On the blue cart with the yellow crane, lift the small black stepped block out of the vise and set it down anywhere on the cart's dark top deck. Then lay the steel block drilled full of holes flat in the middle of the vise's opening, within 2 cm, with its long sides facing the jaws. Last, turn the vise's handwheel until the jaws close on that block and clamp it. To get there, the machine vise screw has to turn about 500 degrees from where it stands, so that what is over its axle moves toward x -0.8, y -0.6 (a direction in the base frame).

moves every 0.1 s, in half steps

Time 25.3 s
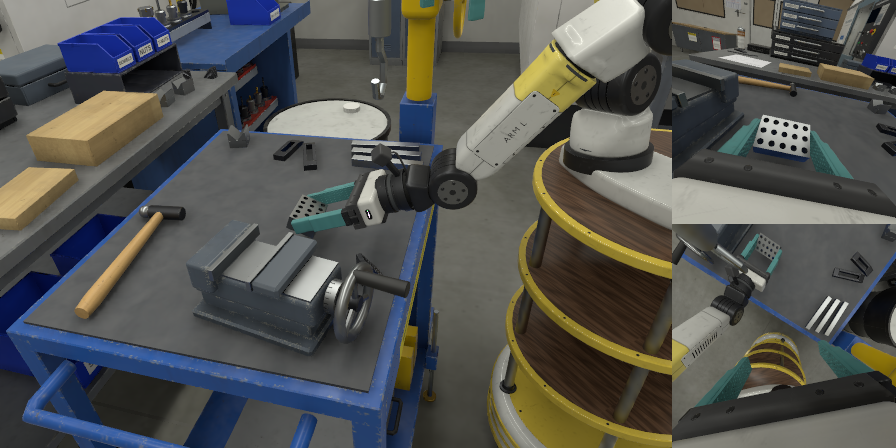C535 R544549464500600500451500587110e622496503 L477621431408531522525504597076e598534403

L492440461505512529500e504518446
L482426454504522518500e516512436
L477420452500530506500
L475426443498530495500e524508438
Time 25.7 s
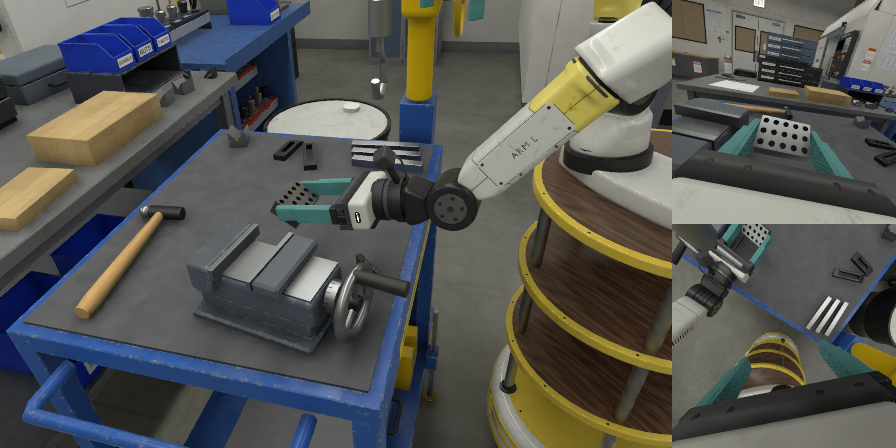C535 R544549464500600500451500587110e622496503 L474607422409518538539506592076e601536390

L474436440495526490500e506508477
L472456440493518483500e488506517
L472478440490508473500e476510534
L474496440488498468500e470516536
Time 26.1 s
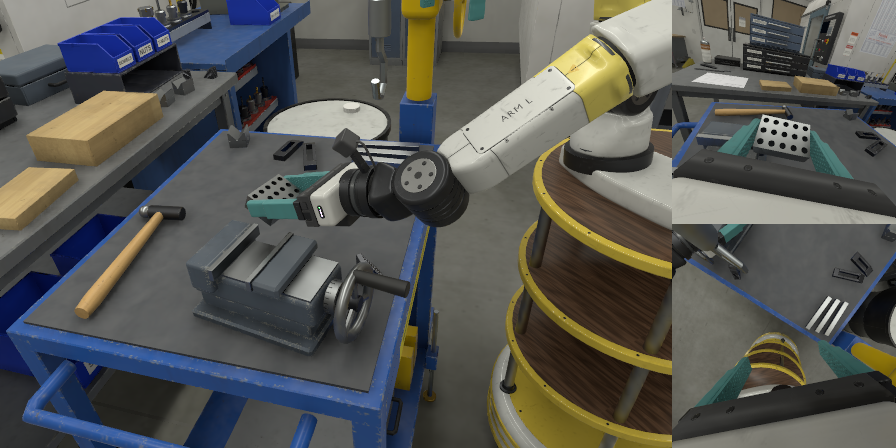C535 R544549464500600500451500587110e622496503 L467599409419533550553504584076e600537390

L479506440488490468500e467520539
L479512444487488470500
L480512447486488472500
L484510454488488475500
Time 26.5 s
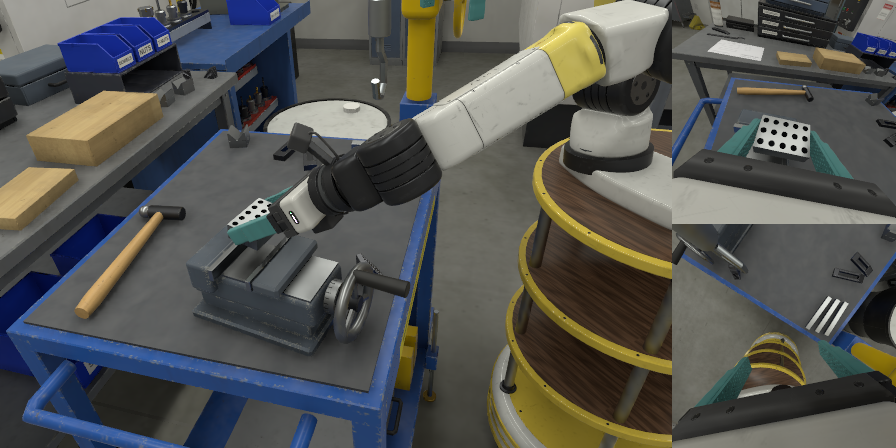C535 R544549464500600500451500587110e622496503 L462602397427556540548500588076e593542399

L489506464491490482500
L494502481494494492500
hold
hold
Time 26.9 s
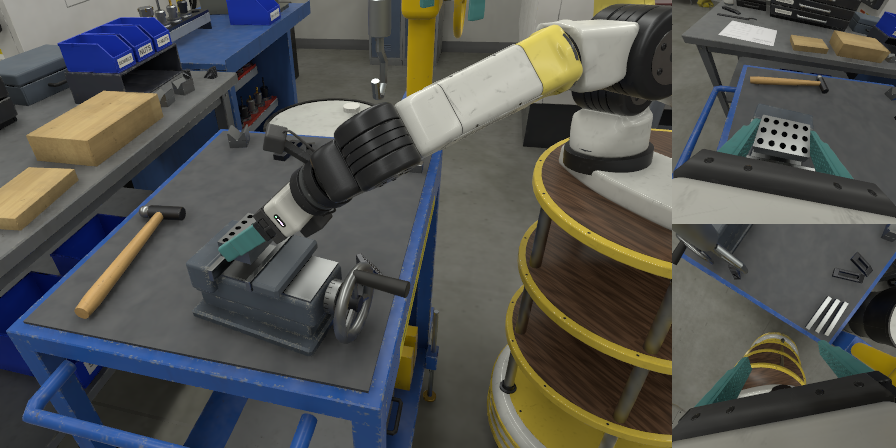C535 R544549464500600500451500587110e622496503 L460604392431564533544500590076e589548401

L504494499
hold
L505502498
L505512498
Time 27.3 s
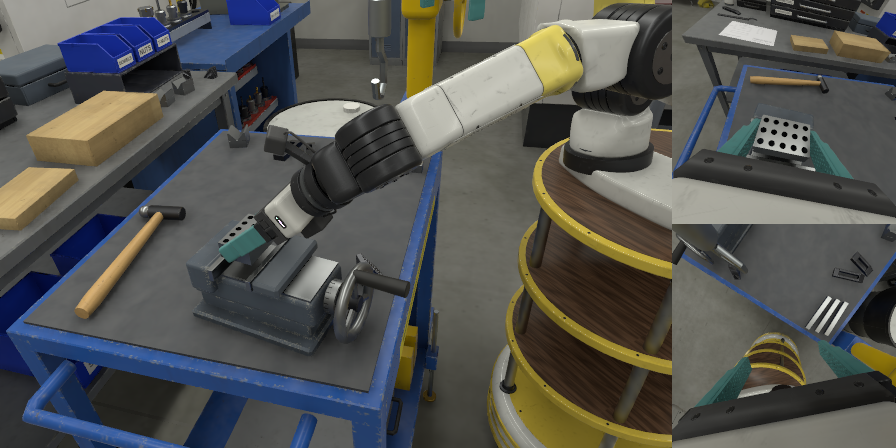C535 R544549464500600500451500587110e622496503 L461605392431564533544500590076e589548401

L503520497
L503524499
L504520499
L504514501500500500516
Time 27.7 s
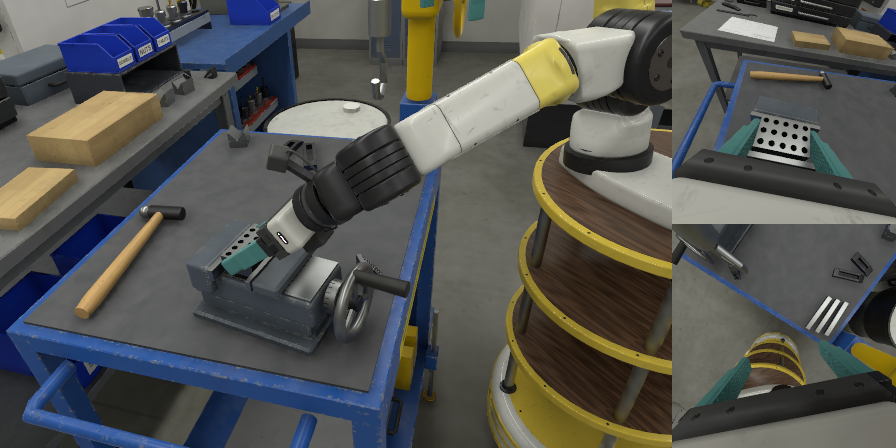C535 R544549464500600500451500587110e622496503 L460610391431564533544500590076e589549400

L504510501
hold
hold
hold
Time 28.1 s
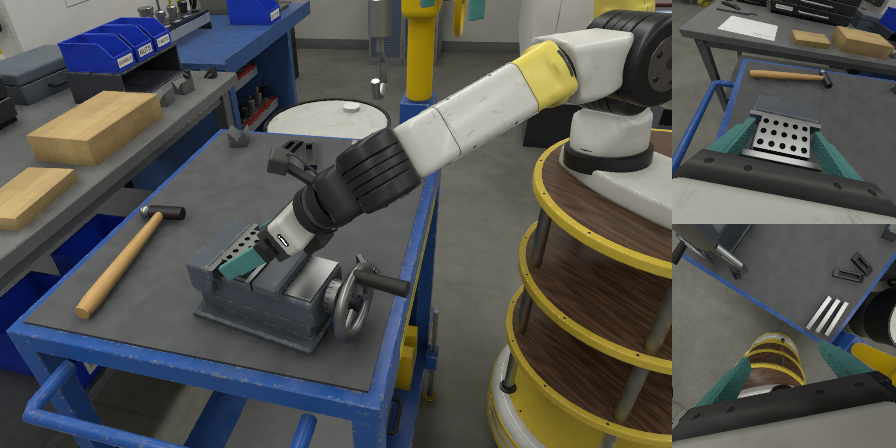C535 R544549464500600500451500587110e622496503 L460611392431564533544500590092e589549400

hold
hold
L503500499
hold
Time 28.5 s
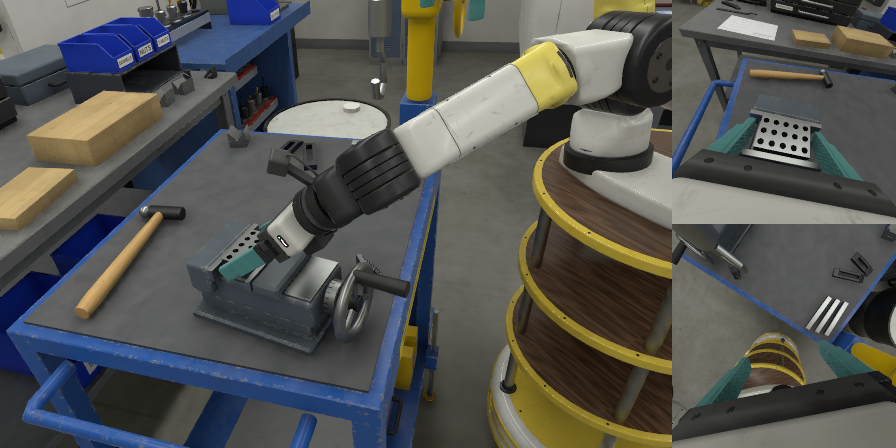C535 R544549464500600500451500587110e622496503 L460611392431564533544500590092e588550400

hold
L504496499
L512484496
L520470492
L529466489
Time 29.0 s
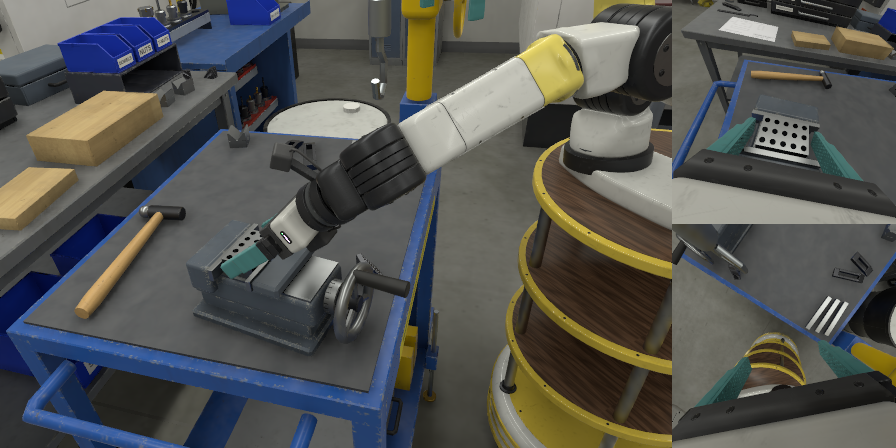C535 R544549464500600500451500587110e622496503 L462608391431564533544500590092e590547400

L537472485
L555476475
L574480464501500498500
L585484457e552446472
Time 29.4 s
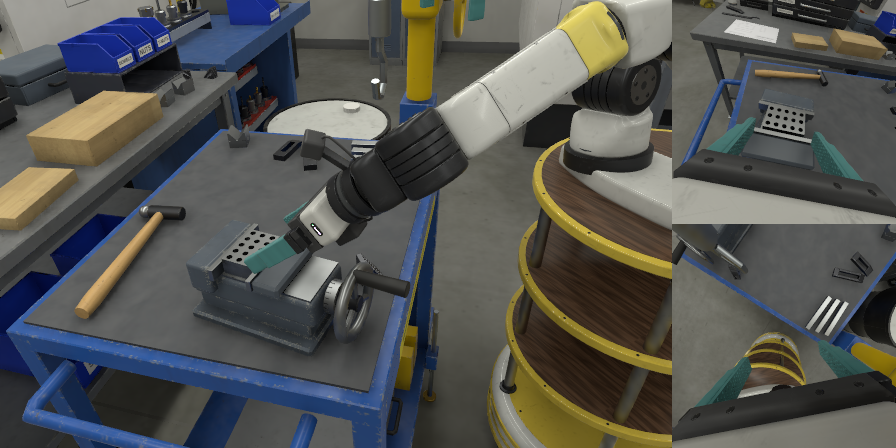C535 R544549464500600500451500587110e622496503 L473603385431564533543500590092e598535398

L589492457501500498460
L592496456501500498460
L591500458501502498460
L591504458
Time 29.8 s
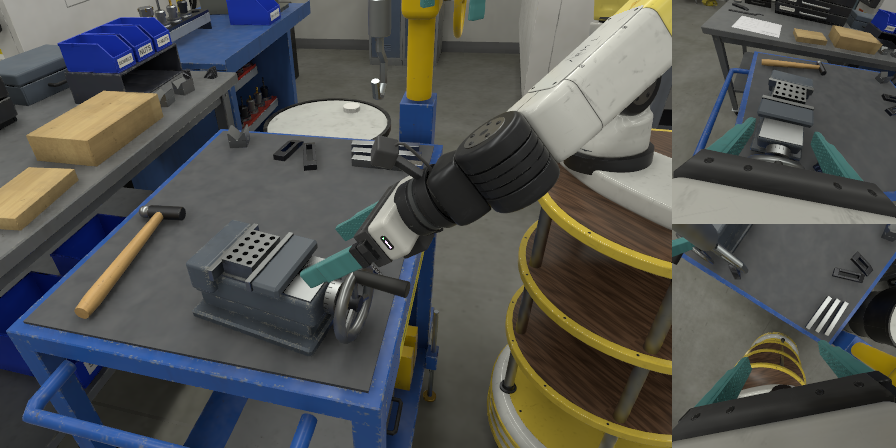C535 R544549464500600500451500587110e622496503 L493602375431565533543500590092e611524392

L590504459
L585504462500500500464
L575504467
L557504477
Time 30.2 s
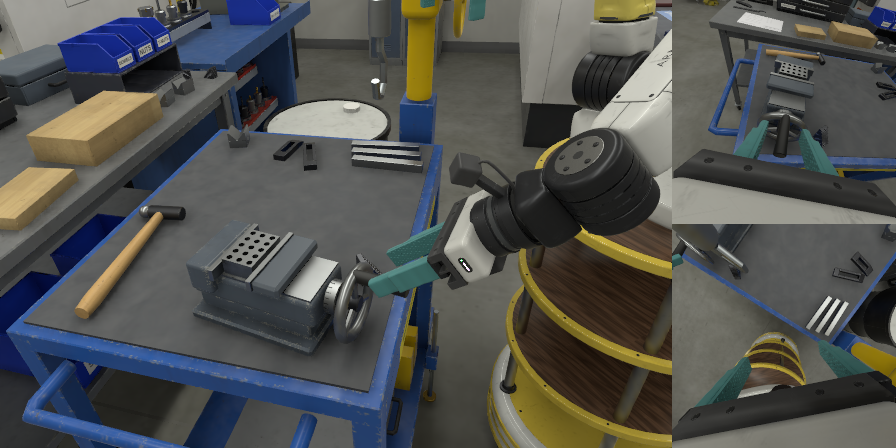C535 R544549463500600500451500587110e621496503 L511603367431564533543500590052e622517388

L537502485
L517500493
L507500498
hold
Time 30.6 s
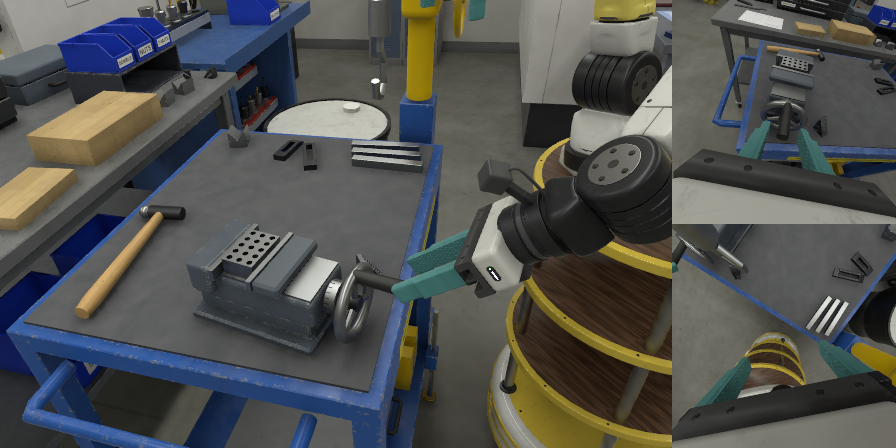C535 R544549463500600500451500587110e621496503 L515604365431564533543500590046e624516388

L502498501499500502500
hold
hold
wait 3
L501498504
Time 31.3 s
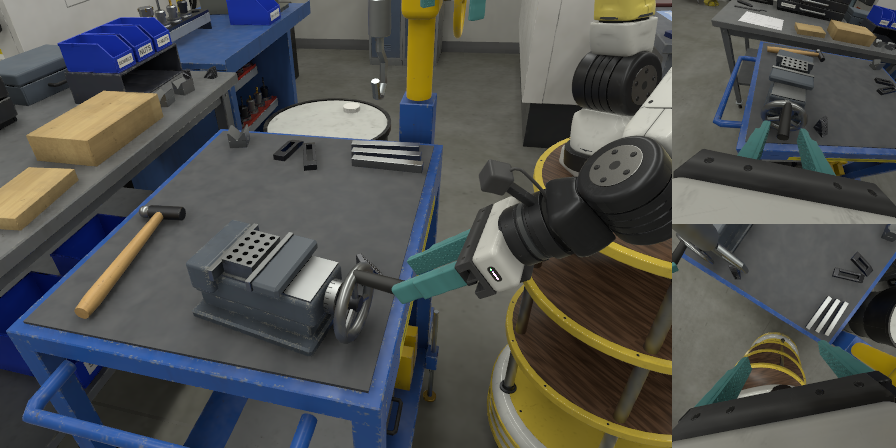C535 R544549463500600500451500587110e622496503 L515604365431564533543500590046e625516387

hold
hold
hold
L494506504
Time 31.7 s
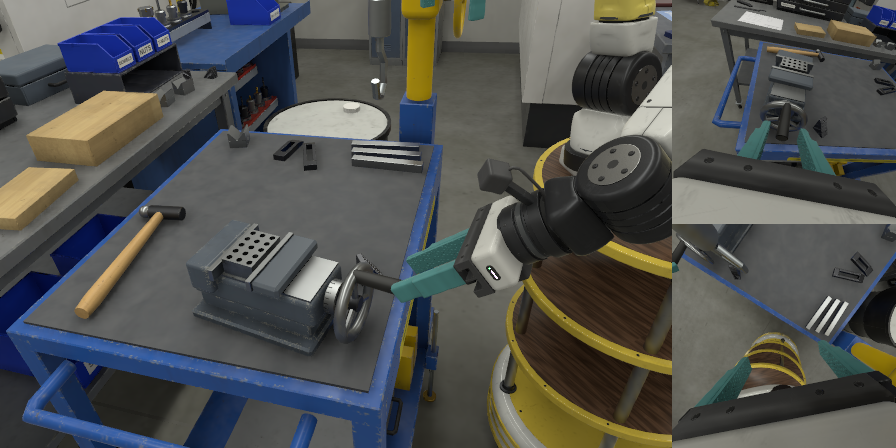C535 R544549463500600500451500587110e622496503 L515604365431564533543500590046e625516388

L485516507
L477522511
L476522513
L482518511
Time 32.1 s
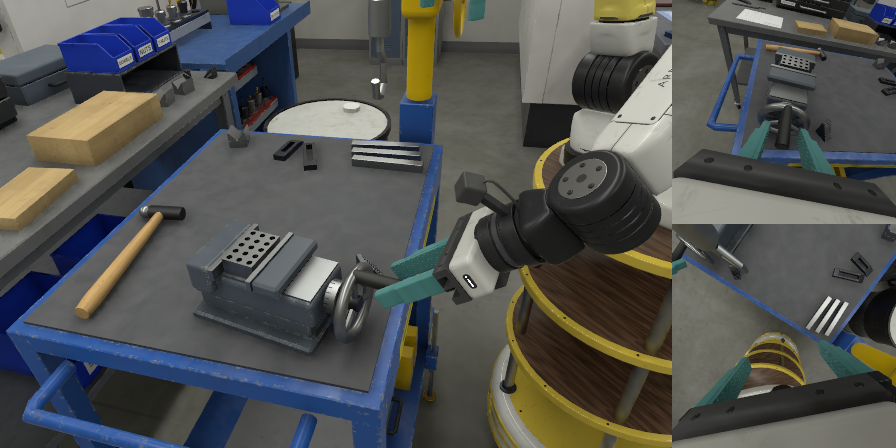C535 R544549463500600500451500587110e622496503 L510608367431564533544500590046e620519387

L487514508
L494506504
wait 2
L502498501500500500473
hold
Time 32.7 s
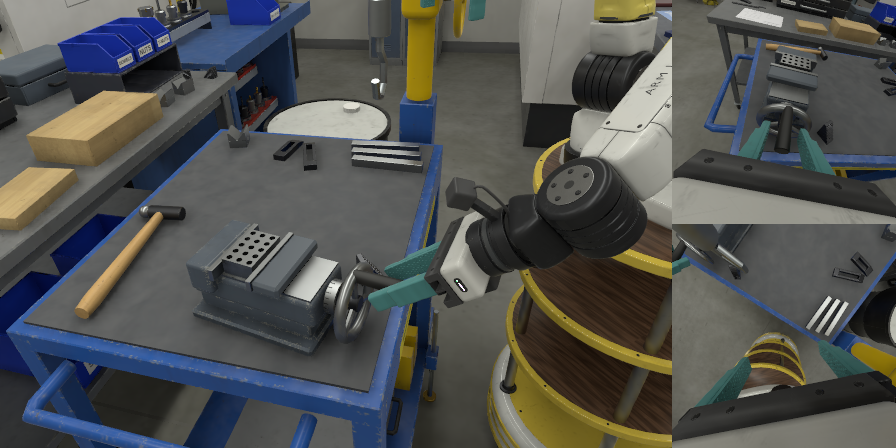C535 R544549463500600500451500587110e622496503 L508610368431564533543500590046e619520387

hold
hold
hold
hold
L503500503
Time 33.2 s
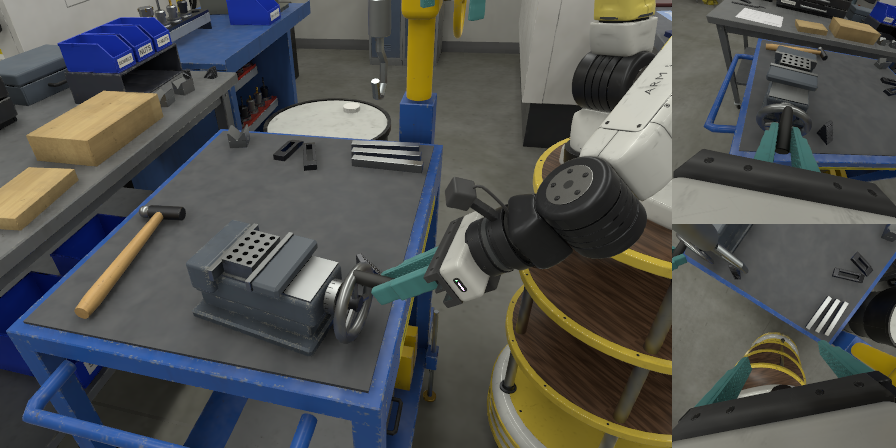C535 R544549463500600500451500587110e622496503 L508610368431564533544500590021e619520387

L510500514
L516500527
L519504536
L520510539
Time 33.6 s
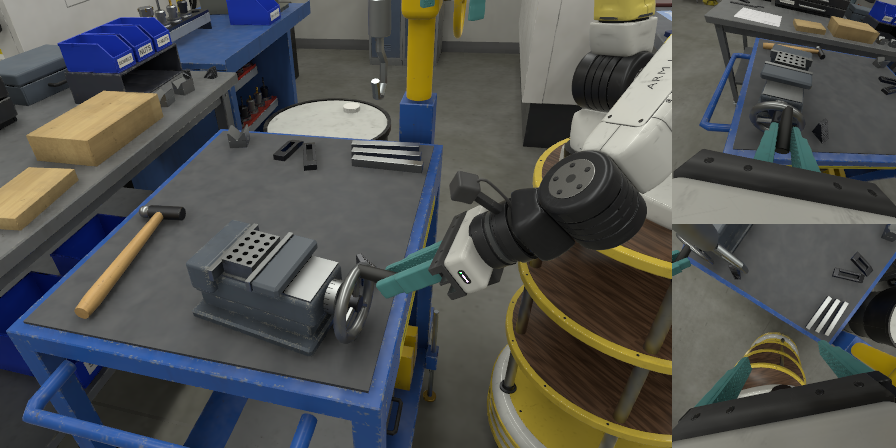C535 R544549463500600500451500587110e622496503 L510611371431564533543501590021e621518389

L517518536
L515524531
L513530524
L511536518
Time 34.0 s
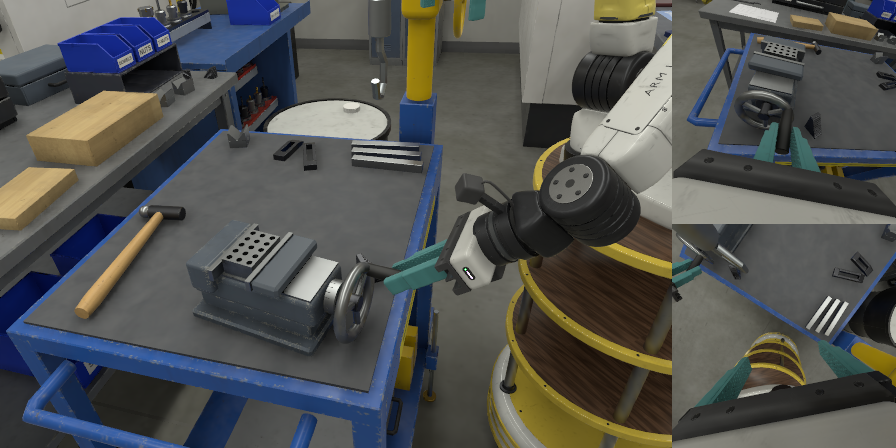C535 R544549463500600500451500587110e622496503 L513616378431564533543501590021e621517389

L506542513
L504544506
L502544501
L499540496e483526477
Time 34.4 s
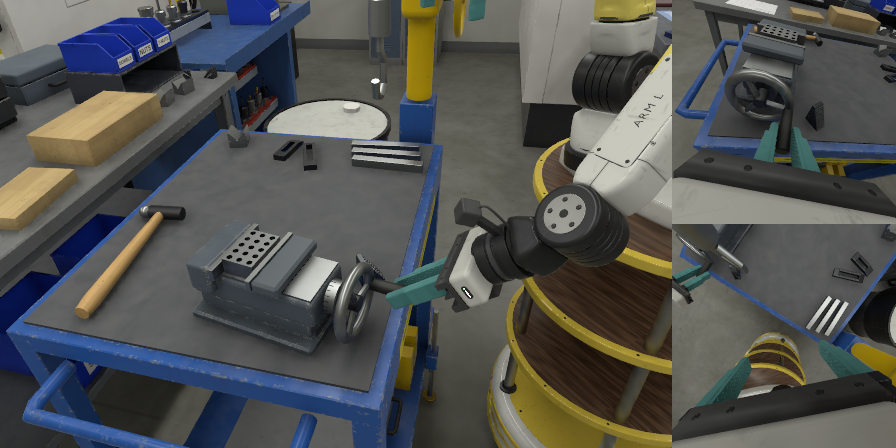C535 R544549463500600500451500587110e621496503 L514625379431564533544500590021e618521387

L497538490
L496534488501500498503
L495530485
L493524483
